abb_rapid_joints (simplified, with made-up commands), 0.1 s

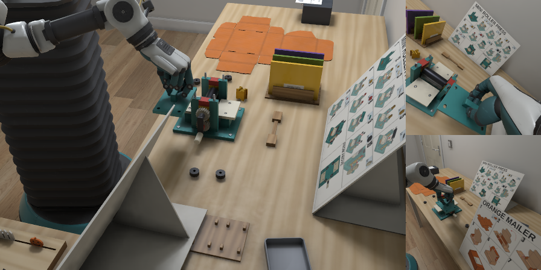R joints -1 53 111 35 -70 33, 449 -456 165, 0 0 -100, 97 -26 0, 9, tips 15 35 124, 23 58 126, 6 58 125, -10 43 56, -22 42 51. Torso joints 428. Base. Camera 522 -1348 720, -1 79 -61, 100 0 -1
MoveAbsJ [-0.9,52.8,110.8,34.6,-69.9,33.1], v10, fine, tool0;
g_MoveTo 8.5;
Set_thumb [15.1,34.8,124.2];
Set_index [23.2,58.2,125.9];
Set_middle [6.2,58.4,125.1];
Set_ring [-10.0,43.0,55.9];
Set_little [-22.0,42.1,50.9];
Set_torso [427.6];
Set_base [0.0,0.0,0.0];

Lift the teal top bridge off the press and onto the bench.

MoveAbsJ [-10.0,59.0,108.1,36.6,-58.3,36.4], v400, fine, tool0;
g_MoveTo 0.0;
Set_thumb [17.5,57.2,114.7];
Set_index [21.9,46.7,121.0];
Set_middle [5.2,47.6,120.1];
Set_ring [-10.3,42.4,56.1];
Set_little [-21.6,42.1,50.8];
Set_base [0.1,0.1,0.0];
